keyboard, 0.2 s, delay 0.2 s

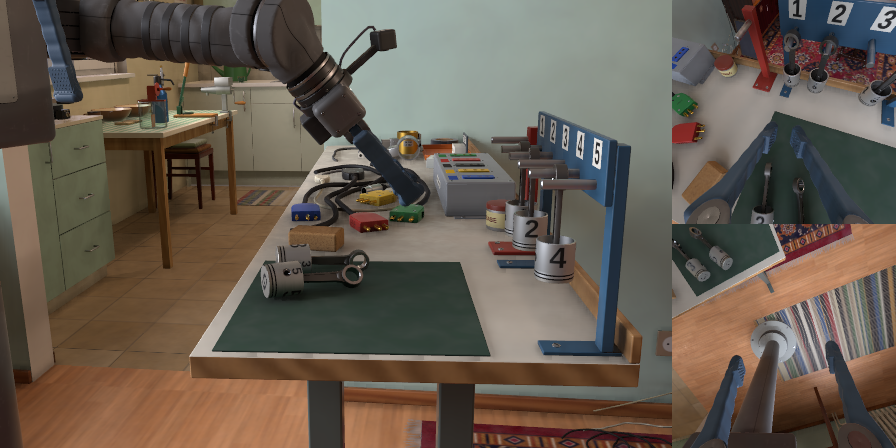R -325 40 727, 0 100 0, -34 0 -94, 124. L 84 166 855, 62 76 21, 13 16 -98, 21. Camera 1165, 0 24 97, 100 2 0

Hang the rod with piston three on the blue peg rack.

L> a20 f5 s3 i1 q4 j10
